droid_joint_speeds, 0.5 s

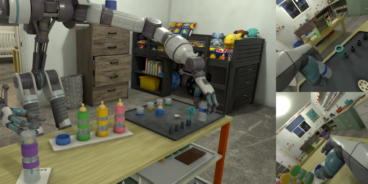R joints 28 75 -68 121 110 50 30, 505 -297 97, 64 73 -25, 75 -66 -1, 72, tips 22 12 153, 29 105 154, 6 104 154. L joints 93 57 -98 72 86 -29 3, 828 472 75, 0 0 -100, -97 24 0, 68, tips 21 -14 153, 30 -102 155, 6 -102 155. Torso joints 501. Base. Camera 1442 -705 509, -66 70 -27, 72 69 4

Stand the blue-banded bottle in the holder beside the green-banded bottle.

[0.00, 0.00, 0.00, 0.00, 0.00, 0.00, 0.00, 0.39, 0.000, 0.000, 0.000, 0.000, 0.000, 0.000, 0.000, 0.000, 0.000, 0.00, 0.00, 0.00, 0.00, 0.00, 0.00, 0.00, 0.57, 0.000, -0.018, 0.000, 0.000, 0.018, 0.000, 0.000, 0.019, 0.000, 0.000, 0.000, 0.000, 0.000]
